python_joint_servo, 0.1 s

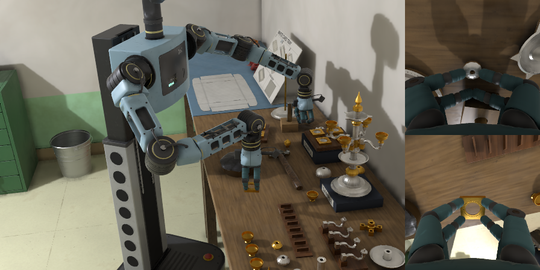R joints 44 34 -59 102 54 -98 130, 440 -130 95, 0 0 -100, 27 -96 0, 29, tips 19 -22 130, 19 23 130, -19 23 130, -19 -22 130. L joints 47 63 -69 58 83 -65 114, 456 532 8, 0 0 -100, 52 -85 0, 17, tips 19 16 109, 19 -17 109, -19 -6 108, -19 6 108. Torso joints 727. Base. Camera 898 -1430 967, -39 81 -45, 91 41 -6
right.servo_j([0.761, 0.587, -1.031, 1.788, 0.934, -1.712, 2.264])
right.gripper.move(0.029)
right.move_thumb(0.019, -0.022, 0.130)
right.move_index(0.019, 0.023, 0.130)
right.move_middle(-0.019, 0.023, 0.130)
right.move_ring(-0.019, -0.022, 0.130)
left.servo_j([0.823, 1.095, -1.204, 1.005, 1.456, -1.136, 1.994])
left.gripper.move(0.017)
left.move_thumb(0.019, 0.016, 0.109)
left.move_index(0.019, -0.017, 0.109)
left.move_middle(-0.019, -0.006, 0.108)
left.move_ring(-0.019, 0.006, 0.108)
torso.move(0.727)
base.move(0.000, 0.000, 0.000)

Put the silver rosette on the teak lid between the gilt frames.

right.gripper.move(0.014)
right.move_thumb(0.019, 0.004, 0.117)
right.move_index(0.019, -0.018, 0.107)
right.move_middle(-0.019, -0.018, 0.107)
right.move_ring(-0.019, 0.018, 0.107)
left.servo_j([0.825, 1.098, -1.202, 1.006, 1.458, -1.141, 1.993])
left.gripper.move(0.003)
left.move_thumb(0.019, 0.012, 0.107)
left.move_index(0.019, -0.010, 0.105)
left.move_middle(-0.019, -0.001, 0.105)
left.move_ring(-0.019, 0.001, 0.105)
